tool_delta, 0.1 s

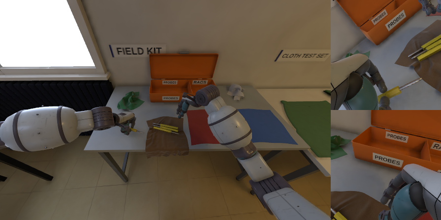R 92 556 519, -37 92 -15, 0 16 99, 15, tips 21 40 154, 30 75 155, 6 76 155. L -209 591 425, 0 100 -1, -23 -1 -97, 1, tips 24 -42 133, 27 -72 135, 9 -56 81. Base. Head 0 45. Camera 1447, 0 71 71, 100 0 0

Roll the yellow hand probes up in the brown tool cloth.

R500500500500500500501t500500500i500500500m500499500 L510499498500500500499t500497499i500503499m500500500 B500500500
